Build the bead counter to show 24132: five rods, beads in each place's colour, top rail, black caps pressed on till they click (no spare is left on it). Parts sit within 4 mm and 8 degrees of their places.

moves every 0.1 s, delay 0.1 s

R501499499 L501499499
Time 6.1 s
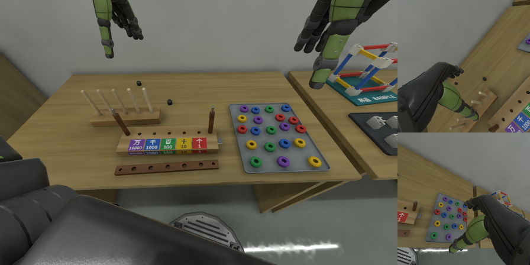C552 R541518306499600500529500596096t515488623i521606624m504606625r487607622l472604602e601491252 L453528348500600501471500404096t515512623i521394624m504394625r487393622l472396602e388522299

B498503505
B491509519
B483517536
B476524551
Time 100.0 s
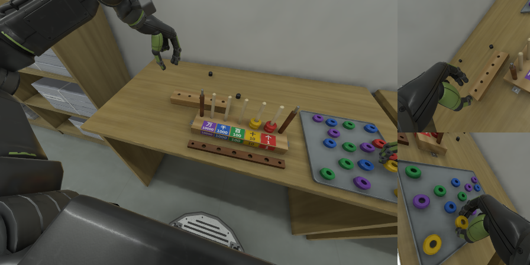C552 R641587297499600502461498592029t515525624i524568626m506570625r490540563l479539557e630546205 L473549369502600502433503425032t515477624i524430625m506429626r490460566l479460559e396528311

R469466513r500500497l500500498
R462471516e502497513 Le500501500
R459473517501499501500r500501497l500500498
R459473517
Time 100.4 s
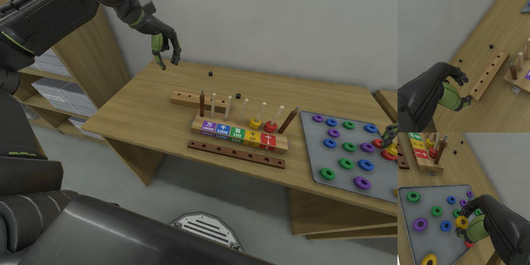C552 R629572302499600502461498592029t515525624i523568626m506569625r490540560l479540554e631546210 L473549369502600502433503425032t515477624i524430625m506429626r490460566l479460559e396528311

R459474516
R459475516t500510498r500501498l500501499
R458477517
R457479518500499500500
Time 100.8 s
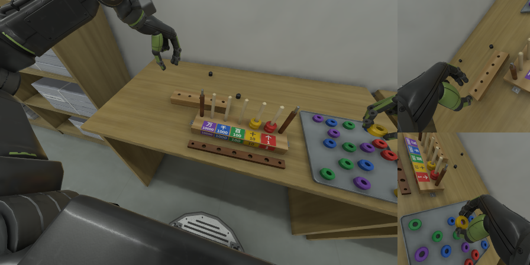C552 R611561310499600503460497592029t515525624i523568626m506569625r490541557l479540552e632545220 L473549369502600502433503425032t515477624i524430625m506429626r490460566l479460559e396528311

R456481518r499501499l500501499
R455485518e495492534
R454488518e493490534
R454490518501499501500e491490534
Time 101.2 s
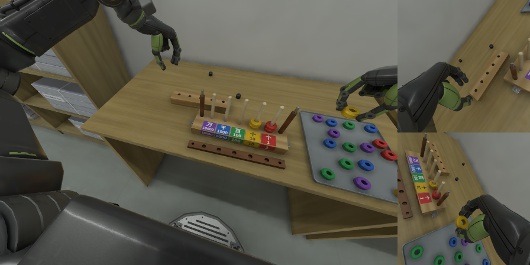C552 R592554318499600502459498591029t514525624i523568626m506569625r490542556l478541551e630542236 L473549368502600502433503425032t515477624i524430625m506429626r490460566l479460559e396528311

R454493518
R454495518
R453498518500499500500
R454499517
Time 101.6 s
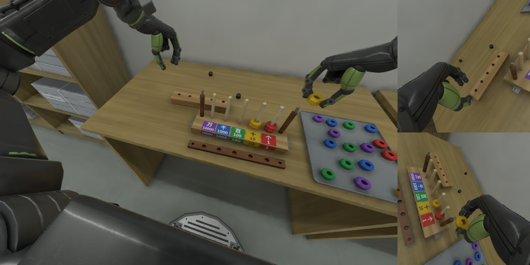C552 R572551326498600502458497591029t514525624i523568626m506569625r490542556l478542551e625538251 L473549368502600502433503425032t515477624i524430625m506429626r490460566l479460559e396528311

R456499517
R463499514
R472499510
R484499506e491495511
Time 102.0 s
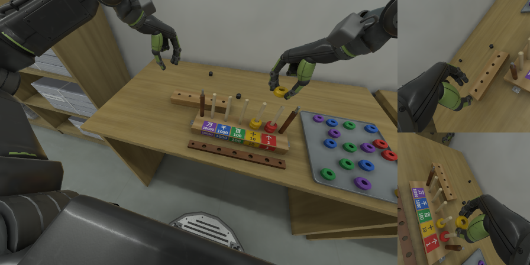C552 R553551334499600502458498591029t514525624i523568626m506569625r490542556l478542551e617535266 L474549368502600502433503425032t515477624i524430625m506429626r490460566l479460559e397528311

R494499501
hold
R501499499
hold
